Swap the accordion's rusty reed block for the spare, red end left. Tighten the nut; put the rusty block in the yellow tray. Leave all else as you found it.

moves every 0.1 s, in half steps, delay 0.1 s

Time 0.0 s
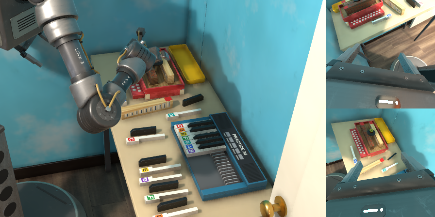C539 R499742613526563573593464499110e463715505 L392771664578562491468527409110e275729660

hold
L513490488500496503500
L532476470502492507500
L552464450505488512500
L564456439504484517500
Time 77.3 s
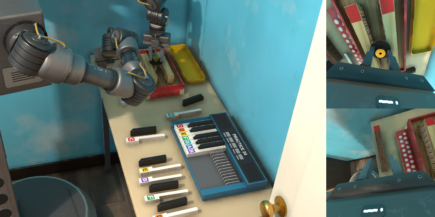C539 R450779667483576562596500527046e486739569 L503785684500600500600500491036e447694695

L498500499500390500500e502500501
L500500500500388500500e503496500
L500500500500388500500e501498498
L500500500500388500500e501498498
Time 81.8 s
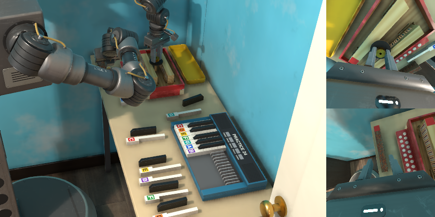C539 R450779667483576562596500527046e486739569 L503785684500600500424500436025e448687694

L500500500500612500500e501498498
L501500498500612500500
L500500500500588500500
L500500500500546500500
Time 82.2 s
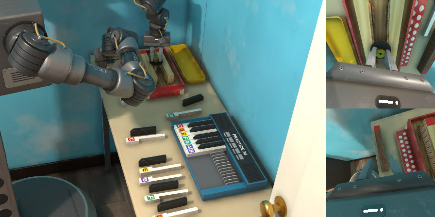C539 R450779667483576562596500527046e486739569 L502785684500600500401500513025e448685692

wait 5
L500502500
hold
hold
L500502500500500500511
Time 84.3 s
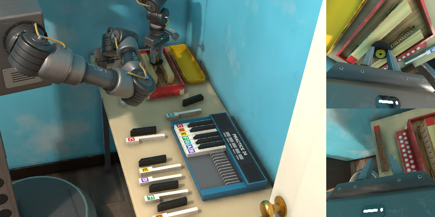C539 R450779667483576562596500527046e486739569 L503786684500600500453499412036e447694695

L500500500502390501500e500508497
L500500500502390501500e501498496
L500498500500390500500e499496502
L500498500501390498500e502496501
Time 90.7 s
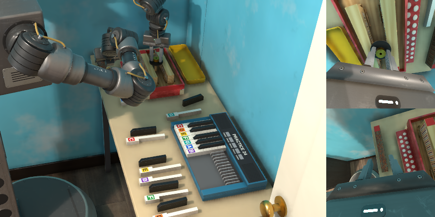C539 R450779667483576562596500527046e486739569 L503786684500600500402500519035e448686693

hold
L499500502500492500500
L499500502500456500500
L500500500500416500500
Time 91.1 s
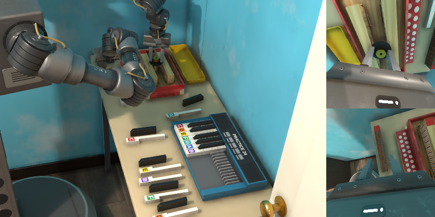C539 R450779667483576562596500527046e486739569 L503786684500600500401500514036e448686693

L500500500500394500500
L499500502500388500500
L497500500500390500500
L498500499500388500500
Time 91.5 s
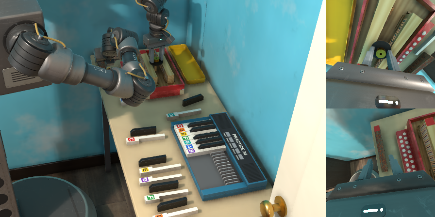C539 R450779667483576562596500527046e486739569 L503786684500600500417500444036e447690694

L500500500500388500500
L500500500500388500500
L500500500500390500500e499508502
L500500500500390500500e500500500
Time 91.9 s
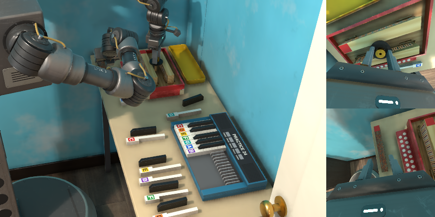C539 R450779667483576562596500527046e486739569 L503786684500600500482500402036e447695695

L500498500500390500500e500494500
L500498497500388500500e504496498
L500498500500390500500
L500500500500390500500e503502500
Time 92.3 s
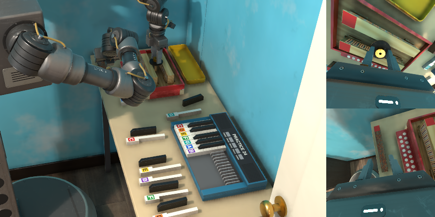C539 R450779667483576562596500527046e486739569 L503786684500600500556500417036e447695695

L499502502500388500500e499500502
L498500499500388500500e502498501
L498500499500390500500e503500500
L501498498500390500500e503496497
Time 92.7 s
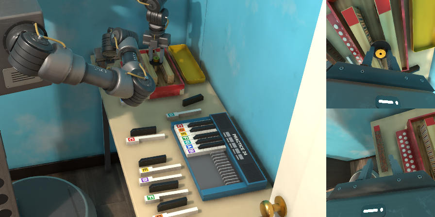C539 R450779667483576562596500527046e486739569 L502786684500600500600500491036e447695696

L500498500500390500500e504498498
L500500500500390500500e501502498
L499500502500390500500e503502500
L500500500500388500500e498500499
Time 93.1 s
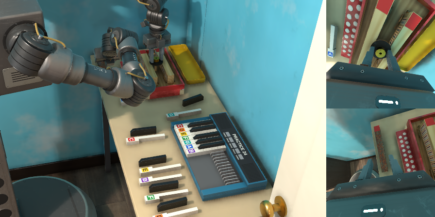C539 R450779667483576562596500527046e486739569 L503786684500600500583500556036e447695695

L500500500500388500500e498498499
L498500499500388500500e500500500
L498498499500388500500e500498500
L500500500500388500500e498500499
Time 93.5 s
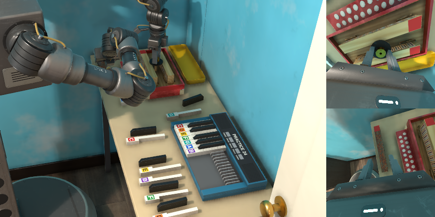C539 R450779667483576562596500527046e486739569 L503786684500600500519500598036e447695695

L500500500500390500500e498502499
L500500500500396500500
L500498500500432500500
L500500500500472500500
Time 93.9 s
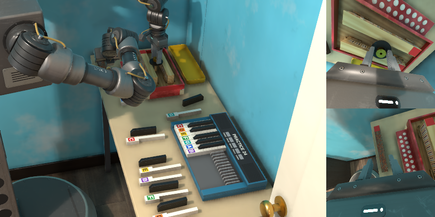C539 R450779667483576562596500527046e486739569 L503786684500600500445500584036e447696695

L500500500
L500500500500500500465
hold
hold
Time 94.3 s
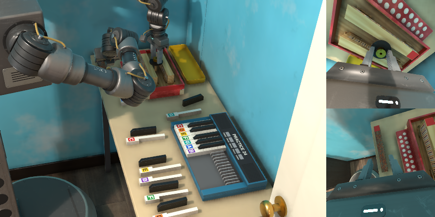C539 R450779667483576562596500527046e486739569 L503786684500600500443500582036e447697695

hold
hold
hold
L500500497498508499500
L500500497498544499500
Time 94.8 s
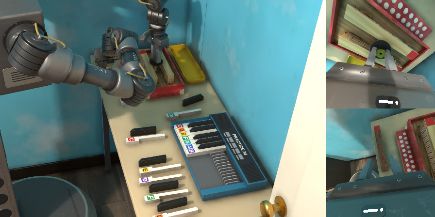C539 R450779667483576562596500527046e486739569 L503786684500600500443499582025e447697695

L500500497500584500500
L501500498500606500500e501476496
L501500498498610499500
L500500500500612500500
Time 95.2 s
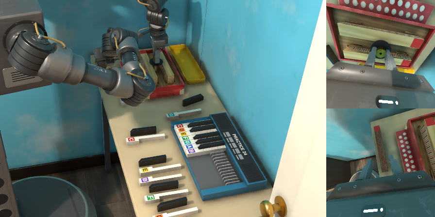C539 R450779668483576562596500527046e486739569 L503786684500600500488500599025e447694695

L500500500500610500500
L500500500500610500500e504472495
L500500500500610500500
L500500500500610500500e500490497
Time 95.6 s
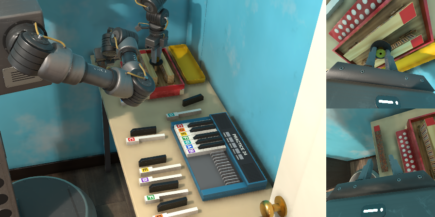C539 R450779667483576562596500527046e486739569 L503786684500600500562500579025e447689694

L500500500500610500500e500506503
L500500500500610500500
L500500500500612500500e500500500
L500500500500612500500e500502503
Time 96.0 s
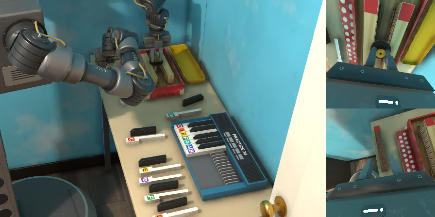C539 R450779668483576562596500527046e486738569 L503786684500600500599500513025e448687694

L500500500500610500500e500504503
L501500498500612500500e501502498
L501500498500610500500e503502497
L501500498500610500500e500500497
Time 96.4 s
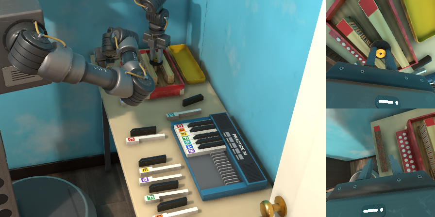C539 R450779667483576562596500527046e486739569 L502786684500600500573500431025e448688694

L501500498500610500500e503498500
L501500498500612500500e501498496
L501500498500612500500e503500497
L501500498500610500500e501504498
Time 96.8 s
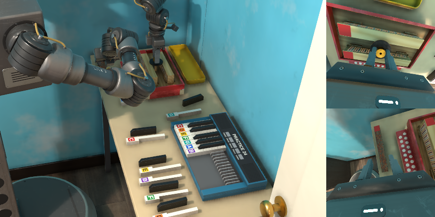C539 R450779668483576562596500527046e486739569 L502786684500600500513500401025e448688694

L501500498500604500500
L501500498500568500500e500500497
L500500500500530500500
hold
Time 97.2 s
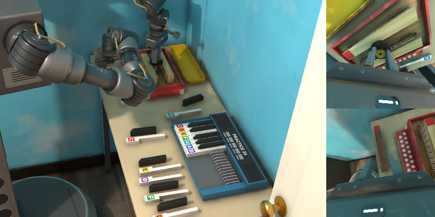C539 R450779667483576562596500527046e486739569 L503786684500600500449500414027e448687693

hold
R495524514
R491550532
R486570543
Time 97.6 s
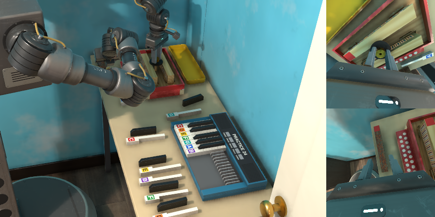C539 R450780668483576562596500527046e485740570 L503786684500600500447500415026e448688693

R487574545
R490570536
R492564525 L498500499500502500500
R494552516
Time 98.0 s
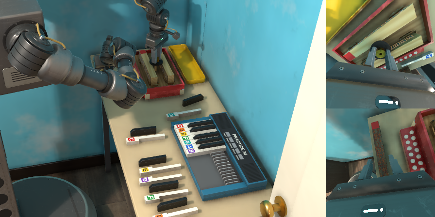C539 R448795677482577562596500527046e478746574 L503786684500600500447500415026e448688693

R495544512
R499526507
hold
hold
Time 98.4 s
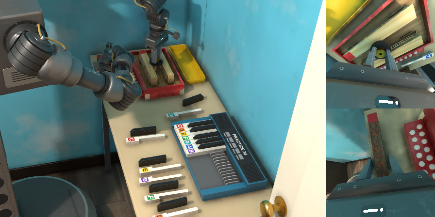C539 R447804679483577562596500527046e474749575 L503786684500600500447500415026e448688693

R498498499500500500460
R498500499500500500460
R500500500500500500460
R500500500500500500466
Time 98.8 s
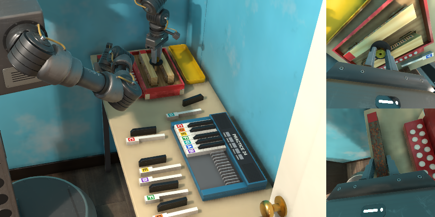C539 R447804679483576562596500527028e474749575 L503786684500600500447500415026e448688693

hold
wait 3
L498500499500502500518
hold
hold
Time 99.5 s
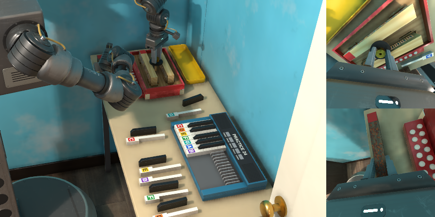C539 R447804679483576562596500527028e474749575 L503786684500600500447500415034e448688693

hold
L500482500
L500454500
L495424490498504499516
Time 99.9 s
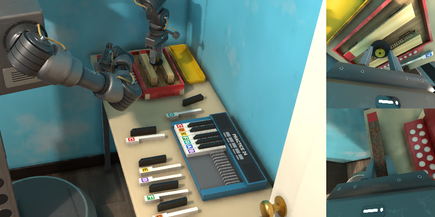C539 R447804679483576562596500527028e474749575 L503784684500600500447500415044e448687693

L484408473497510497500
L474404456497514497500
L468404445495518496500
L465406440495520496500
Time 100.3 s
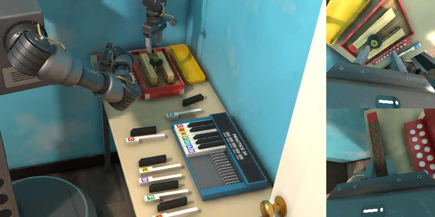C539 R447804679483576562596500527028e474749575 L498763676502600498439500421060e443670699

L463406436495520496500
L463408436495520496500
L463406436493522496500
L462410434493522496500
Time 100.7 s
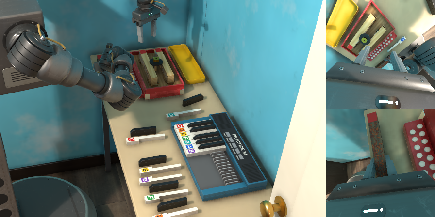C539 R447804679483576562596500527028e474749575 L491744663506600494428500431060e438656701

L459412432493520496500
L453420427493516496500
L447428421491512495500e476452495
L441444416490508494500
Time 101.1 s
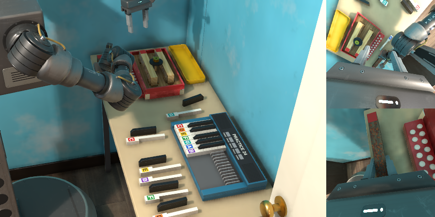C539 R447804679483576562596500527028e474749575 L483729651508599489421500439060e434648701

L435456411488504492500
L430474410487498494500
L429490408485492492500
L426506408487488491500
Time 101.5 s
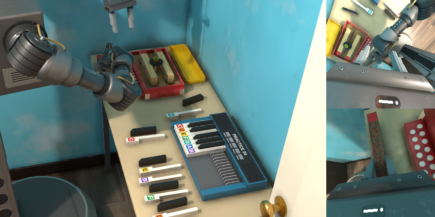C539 R447804679483576562596500527028e474749575 L470721633513597481420499440060e431642700

L426520411485484490500e518500468
L425530413485482490500
L427538420487480491500
R500484500 L427546423488478489500
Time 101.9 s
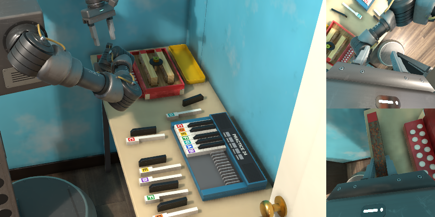C539 R447804679483576562596500527028e474749575 L453727613525593474429499430060e436642689

R500454500 L430552425488476489500
R500426497 L440550434489476491500
R504414490 L453540448491482492500e498462360
R512414474 L468526469495488493500e474442387
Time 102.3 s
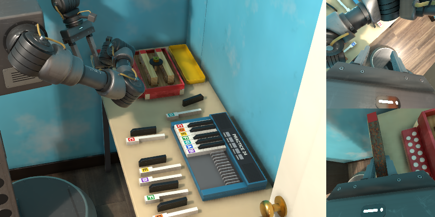C539 R447792679483577562596500527028e478744576 L440737600535589472440498420060e441639662

R524422452 Le475458438
R534442428 L497502497500498500500
R544464413
R550478403
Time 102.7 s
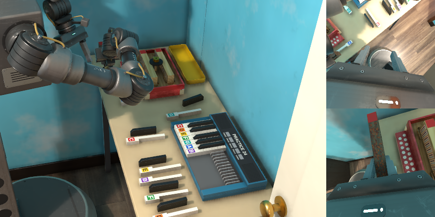C539 R453779666483577562596500527028e487739567 L439738599537588472442499418060e438634654

R550484398
R548484396
R548484396
R549486399
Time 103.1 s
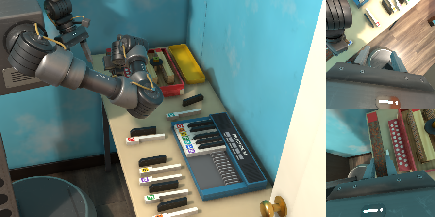C539 R463776645483576562596500527028e494736546 L439738598537589472442499418060e438634654

R549486399
R542488409
R535488427
R522492453
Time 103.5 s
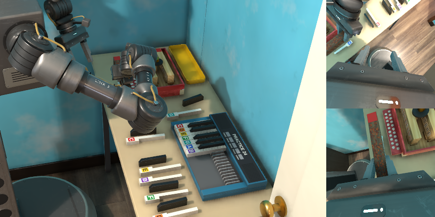C539 R471773628483576562596500527028e496733530 L439738598537589472442499418060e438634654

R510496480
hold
hold
hold
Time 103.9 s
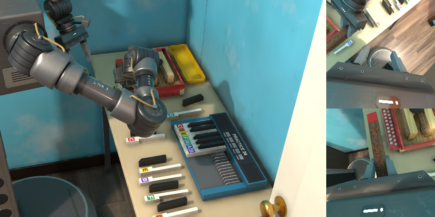C539 R473773624483577562596500527028e496731523 L439738598537589472442499418060e438634654

B500500501
B504500508
B510500522
R502500504 L502500504e494492498 B517501538
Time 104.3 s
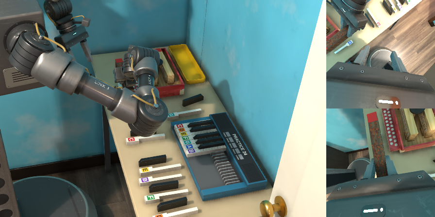C539 R473772626482576562596500528028e497731524 L439738599538589473443499418060e438634655

Le493490496 B522501552
B527501561
L499500504e494492498 B530502568
R499498502 B531502572
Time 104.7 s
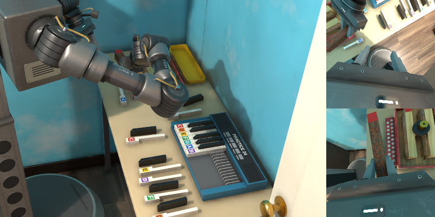C539 R475773651470577557589500546028e518731556 L447738618542589481460499408060e434632672

B531502569
B528502562
R498498499 B524501555
B519501543
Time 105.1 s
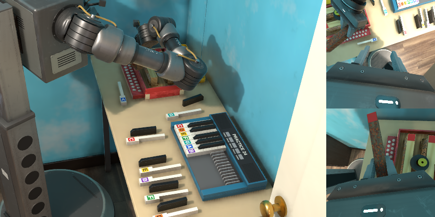C539 R473773674461577551580500561028e530731584 L450738637545589488476499403060e429632685

B513501529
Le505508504 B506500514
R500498494 L500498494e508518512
Le506514508
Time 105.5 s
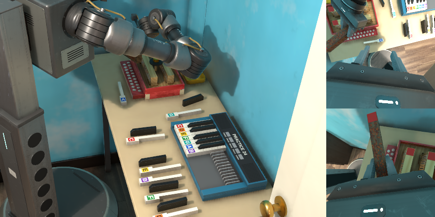C539 R470773683457577548575500566028e535731601 L451738645545589491483499401060e425632693

R501498496
hold
hold
hold
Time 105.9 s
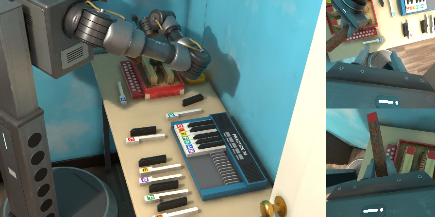C539 R471773682458577548575500566028e535731600 L451738644546589491483499401060e426634694

hold
hold
R522500517500512500500
R545502537500526500500
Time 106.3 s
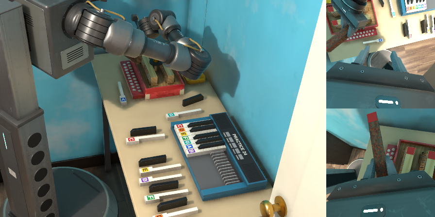C539 R471773682458577548575500566028e535731600 L451738644546589491483499401060e426634694

R567502548500534500500
R577502552500536500500
R593502552500538500500
R600502550500536500500
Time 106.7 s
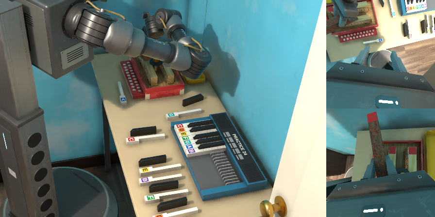C539 R485774692470577556589501546028e535731601 L451738644546589491483499401060e426634694

R605502541501530498500
R606502537503524500500
R608504531503520500500
R609504527500516500500
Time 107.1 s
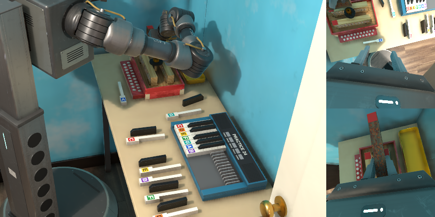C539 R506775701482577562596501527028e536729600 L451738644546589491483499401060e426634694

R609504524500514500500
R605508523501514498500
R592532519501512498500
R572554515501508498500
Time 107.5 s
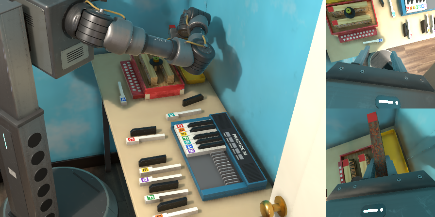C539 R530778706489577563599501517028e537726601 L451738644546589491483499401060e426634694

R543562509
R516552503501502498500
R500530500
hold
